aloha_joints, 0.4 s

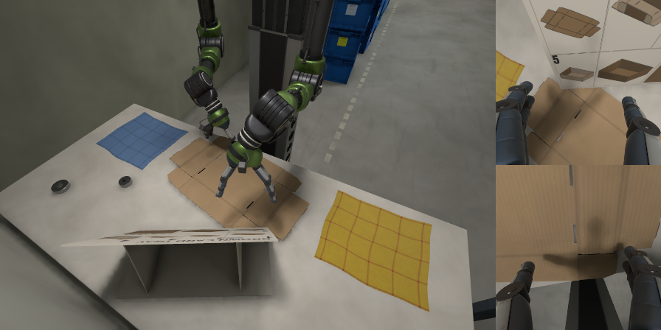R joints -32 -15 113 34 -74 123, 323 3 68, 0 2 -100, -5 -100 -2, 126, tips 0 -76 146, 12 74 147, -12 74 147. L joints 9 -2 116 28 -82 102, 537 266 173, 34 25 -91, 45 -89 -8, 126, tips 0 76 146, 12 -74 146, -12 -74 147. Torso joints 712. Base. Camera 818 469 693, -54 -37 -76, -55 83 -2
[0.151, -0.037, 2.025, 0.485, -1.428, 1.783, 1.00, 0.000, 0.076, 0.146, 0.012, -0.074, 0.146, -0.012, -0.074, 0.147, -0.557, -0.267, 1.969, 0.594, -1.295, 2.139, 1.00, 0.000, -0.076, 0.146, 0.012, 0.074, 0.147, -0.012, 0.074, 0.147, 0.712, 0.000, 0.000, 0.000]

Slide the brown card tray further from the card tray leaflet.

[0.102, -0.131, 1.954, 0.463, -1.211, 1.715, 1.00, 0.000, 0.075, 0.146, 0.012, -0.074, 0.146, -0.012, -0.073, 0.147, -0.536, -0.329, 2.000, 0.605, -1.281, 2.108, 1.00, 0.000, -0.075, 0.146, 0.012, 0.074, 0.147, -0.012, 0.074, 0.147, 0.712, 0.000, 0.000, 0.000]
